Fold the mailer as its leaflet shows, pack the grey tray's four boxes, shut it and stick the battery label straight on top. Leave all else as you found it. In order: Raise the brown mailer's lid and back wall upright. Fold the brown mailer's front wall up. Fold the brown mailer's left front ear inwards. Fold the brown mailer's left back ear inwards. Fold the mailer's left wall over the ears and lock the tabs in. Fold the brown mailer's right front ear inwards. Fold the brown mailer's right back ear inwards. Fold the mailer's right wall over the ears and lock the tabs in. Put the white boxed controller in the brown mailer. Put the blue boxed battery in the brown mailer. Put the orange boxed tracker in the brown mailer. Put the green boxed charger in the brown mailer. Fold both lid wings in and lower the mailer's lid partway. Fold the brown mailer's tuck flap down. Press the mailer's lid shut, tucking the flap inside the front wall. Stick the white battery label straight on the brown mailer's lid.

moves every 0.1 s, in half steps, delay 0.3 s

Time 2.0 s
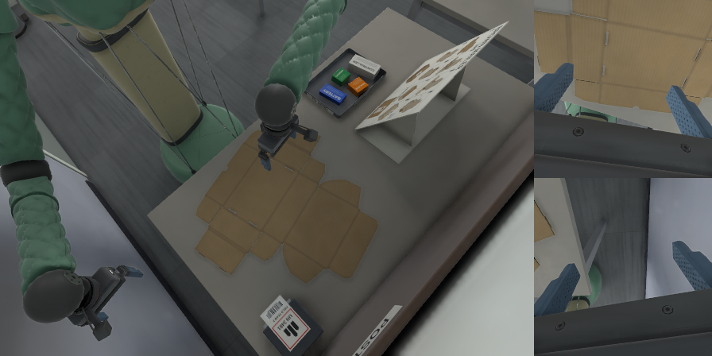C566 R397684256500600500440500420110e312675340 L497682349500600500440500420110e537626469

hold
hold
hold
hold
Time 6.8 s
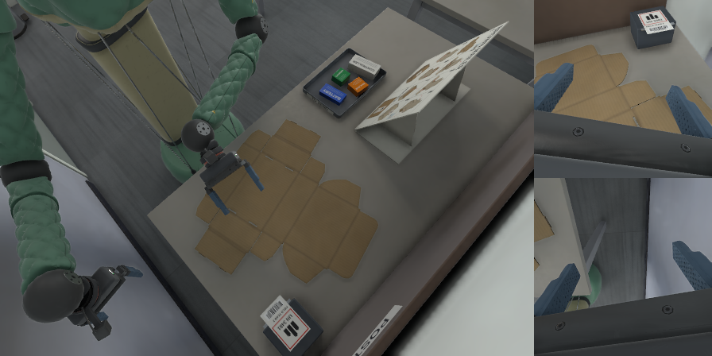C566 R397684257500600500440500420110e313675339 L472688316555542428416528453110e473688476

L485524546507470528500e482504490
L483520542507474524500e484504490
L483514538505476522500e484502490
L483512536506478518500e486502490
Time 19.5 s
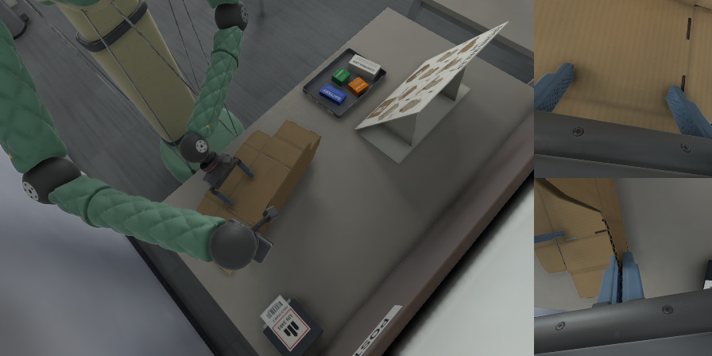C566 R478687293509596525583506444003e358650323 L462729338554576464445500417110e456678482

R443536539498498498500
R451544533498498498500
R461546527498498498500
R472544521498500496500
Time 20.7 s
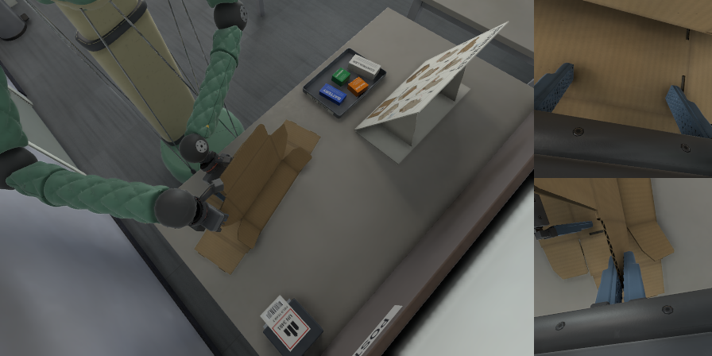C566 R455699308526595515582486445004e321657335 L462729338555576464445500417110e457678481

R500510502500500506500
R506494498500498504500
R512474494498498502500
R516460490496500498500
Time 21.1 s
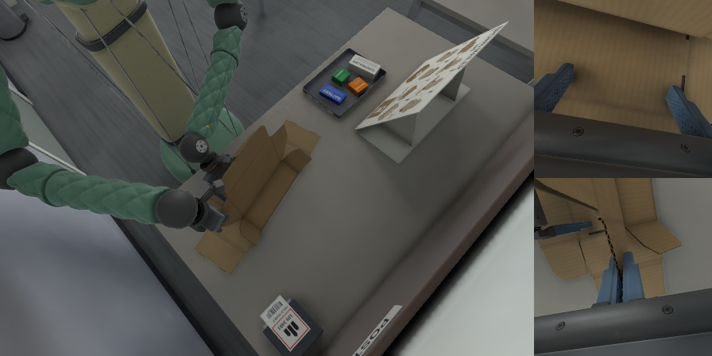C566 R455700308526595515582486445003e321657335 L462729338554576464445500417110e456678481

R524456487494500496500
R530458483494500496500
R534464479494498496500
R536474479494498496500
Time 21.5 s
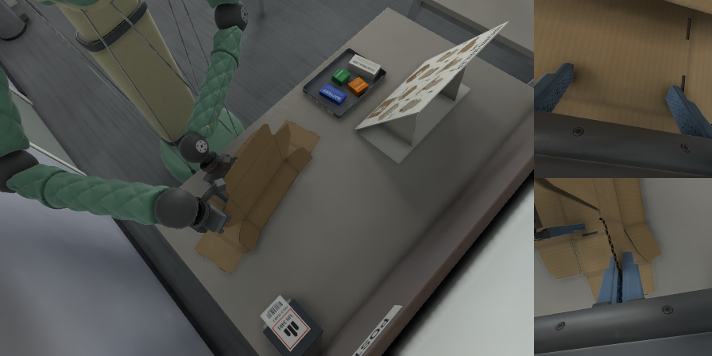C566 R458694306528595513582483445003e322656333 L462729338554576464445500417110e457678481

R534482479498500498500e542502493
R532490481500502502500
R534492479508502512500
R534490479513502522500
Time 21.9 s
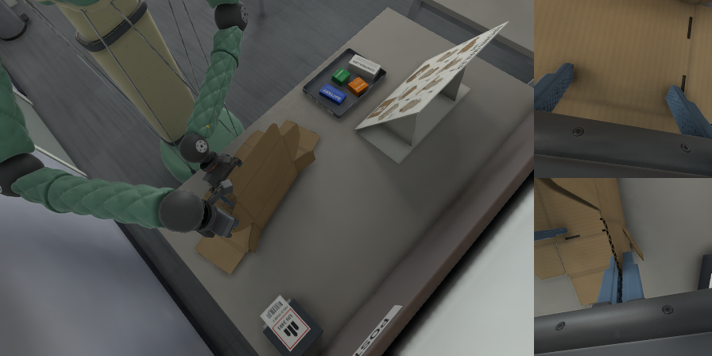C566 R466688301531594511582479447002e328655330 L462729338554576464445500417110e457678482

R532490479517500528500
R528494483517500526538
R516494490510500516500
hold
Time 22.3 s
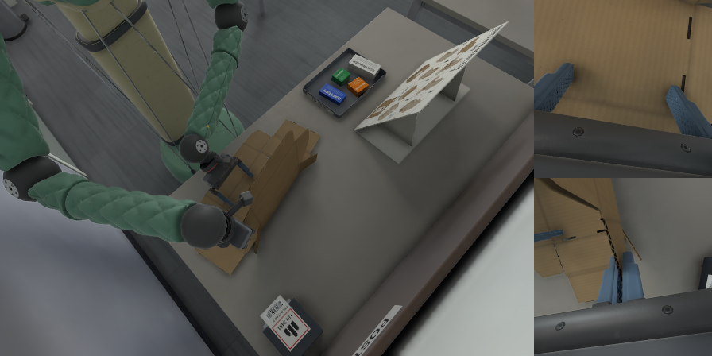C566 R473688296519596519584495445002e342654326 L462729338555576464445500417110e456678481

hold
hold
hold
hold
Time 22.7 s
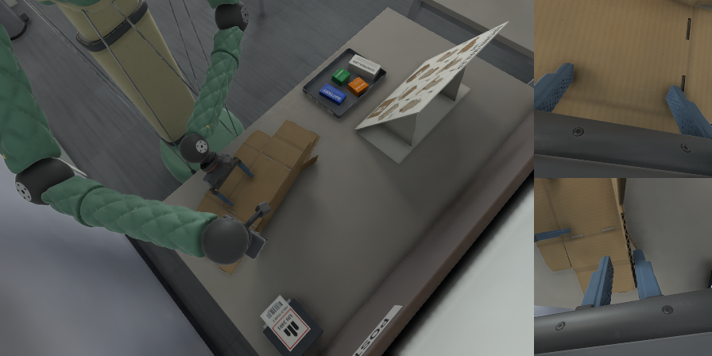C566 R476687294508596526584507446036e354651323 L462729338554576464445500417110e456678481

hold
R500496502
R498480498496500496500
R496460494492500490500
R492436488488500482500
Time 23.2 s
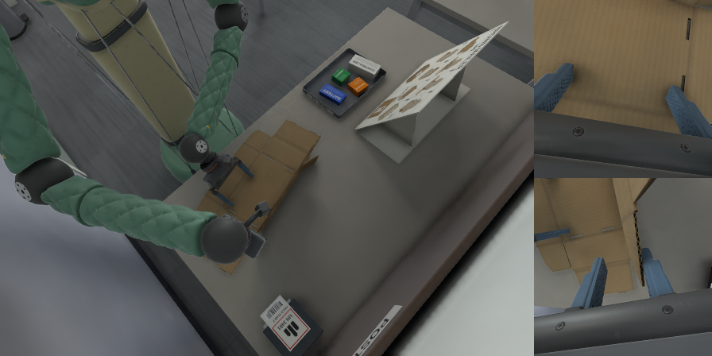C566 R476687294509596525584507446040e354651323 L462729338555576464445500417110e456678482

R482424488487500478500e458496495
R458446513488500484500
R435482543496500492500 L500512506
R439516561502500496500 L494500512
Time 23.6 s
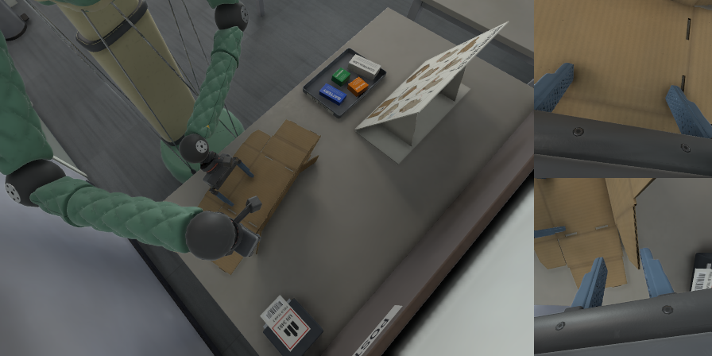C566 R475677292518597519584495445040e349650321 L462729338555576464445500417110e456678481

R460542567506500500500 L486484518504502504460
R490564570510500500500 L481476524508514504460
R517574564512500500460e515536542 L483474524512524502460e536490511
R529580563514500500500e531538545 L485484526516530502500
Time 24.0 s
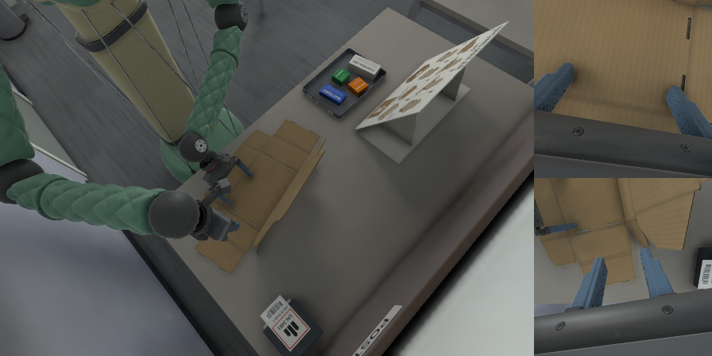C566 R463676300524596516583488446040e333651324 L461729339554576464445500416110e456678482

R531580559514498502500e533534541 L489492524516532504500
R531576559512498500500e535532539 L487496522516532504500
R533574561512500500500 L487494522516532504460
R537568561510500500500 L487496522516532504460
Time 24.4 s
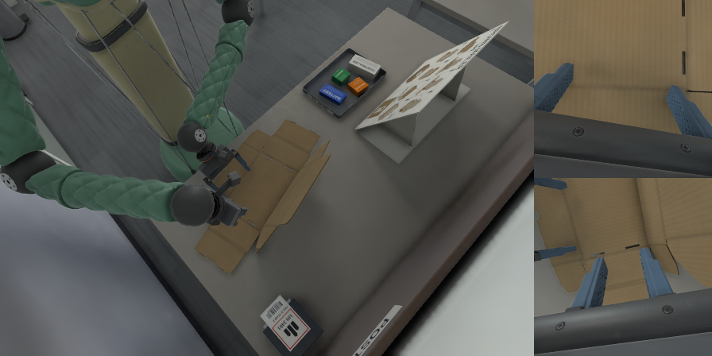C566 R467693314524594526583494445028e333658333 L457725344546581463430506428100e462677487

R539566563508500500500 L489496524516532502460
R540566567 L489496524516532504460
R541562565502500500500 L489496524518532504462
R535554553 L491496524516532504500
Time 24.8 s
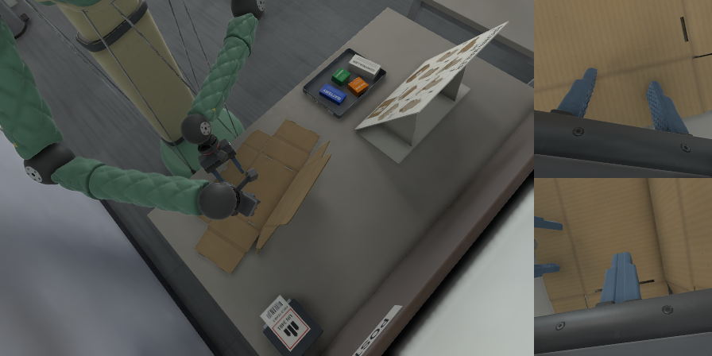C566 R474709327523591534584499445000e339665342 L455725348534586463415512449049e471675490

R525548541e531516531 L489496524516532504500
R513540524e523512525 L489496524516530502500
R504536512 L489494524516532502500
R500524502 L487496526516532504500e538476489
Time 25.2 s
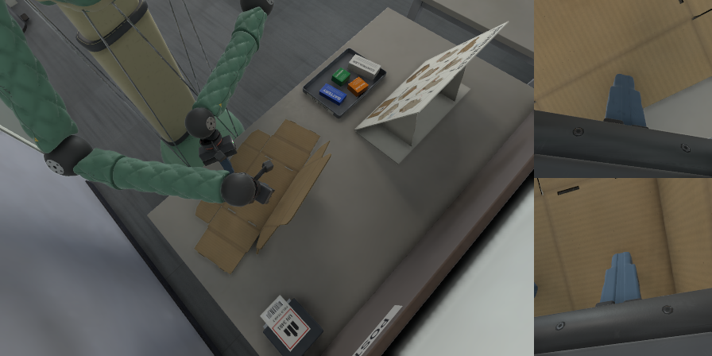C566 R483723339523591536584501445000e347670349 L453724354523592467405514473000e479671491

R500512502 L489496526516530504500
R500506502 L491496526516532504500
R498508502 L491496526518532504500
R498512502 L491494526518530502500
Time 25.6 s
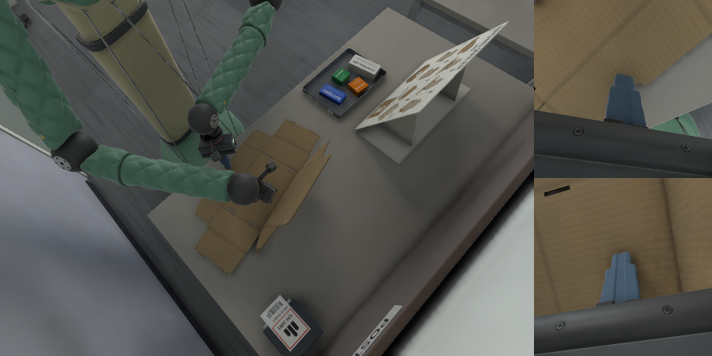C566 R484730341523591536584500445000e349672353 L451724358514596474401514498000e487667490

R498514502 L491494524516532502500
L491498526516532504500
L493498524516532504500
L491502524516530504500
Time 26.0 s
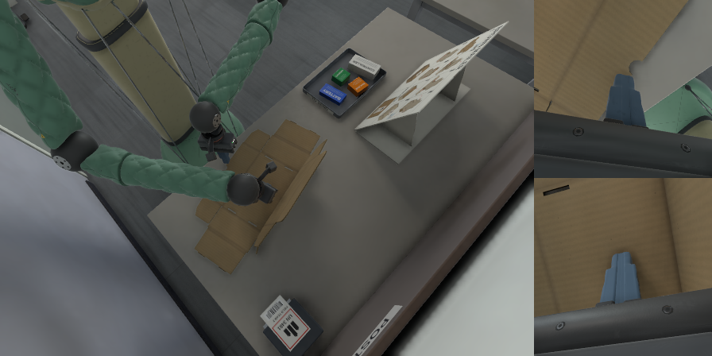C566 R484730341523590536584500445000e349671353 L448723364507599484403510523000e493663488

L493506522516528504500
L496518518512522502500
L498526512508514500500
L502530506
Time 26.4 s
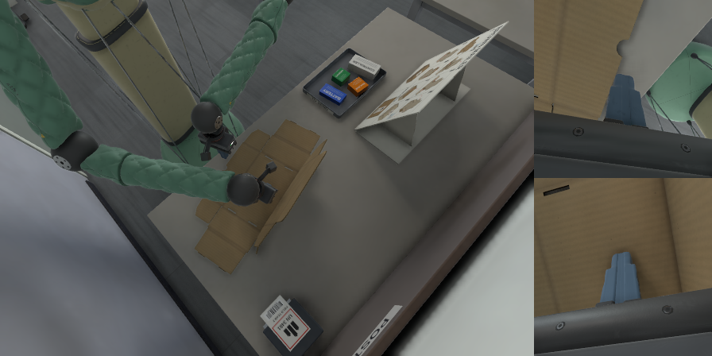C566 R484730341523590536584500445000e350671353 L447724369501600495411503546000e498659486

L502530502500502502500
L506520498
L508504496
L510498494
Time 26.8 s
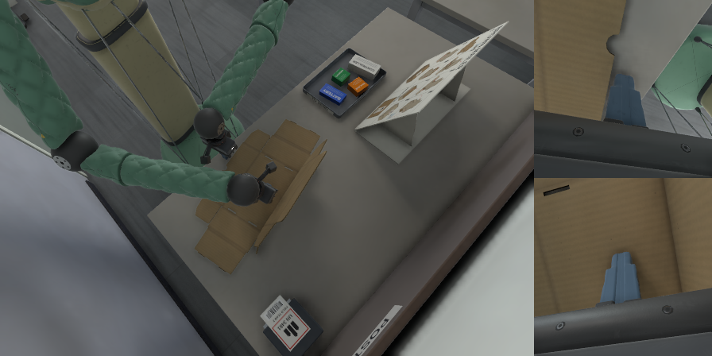C566 R484730341523590536584500445000e350672353 L447730371500600500416500554000e498658484

L510498494
hold
R498516504
hold
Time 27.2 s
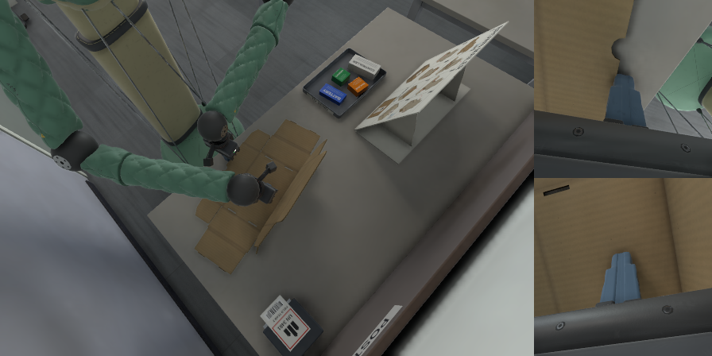C566 R484730341523590536584500445000e350671353 L448732370500600500416500555000e498659484

hold
L506498498
L508496498
L508492498
L506488498498500496500
L506484498496500494500
L506482498492500490500e512492494
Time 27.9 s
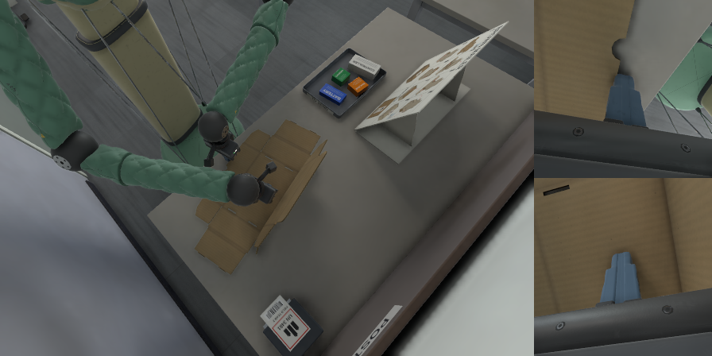C566 R484730341523590536584500445000e350672353 L448732370499600501416499555000e498658483

L506480496490500488500
L506476496490500488500
L508474496484500488500
L510472494478500487500
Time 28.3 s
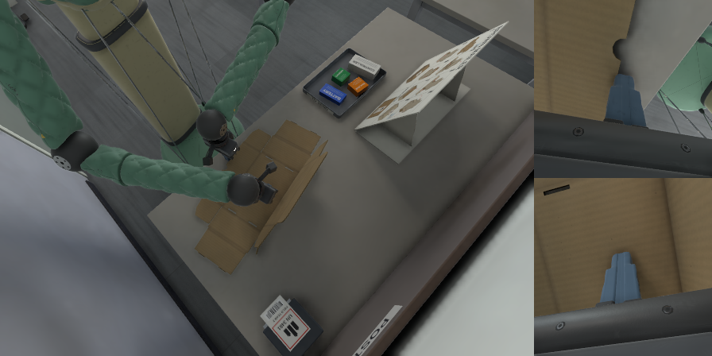C566 R484730341524590536584500445000e350672353 L449730369502600499416503555000e500658483

L514470492474502487500
L518470490472502485500
L524472485468504483500
L528474483468506483500
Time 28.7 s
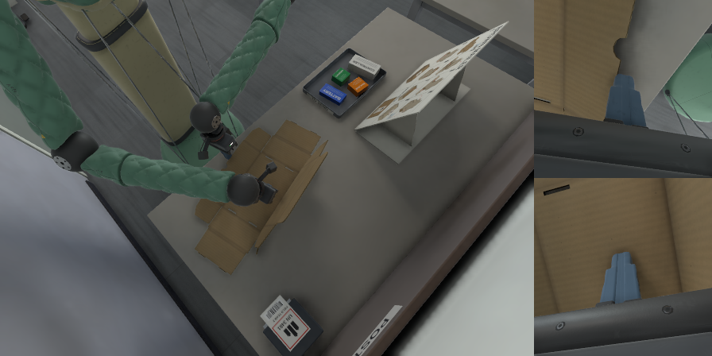C566 R484730341524590536584500445000e350672353 L450725368511599488417516554000e502657486

L528480483472504485500
L526488483478504487500
L524490485480504490500
L524488485482504492500
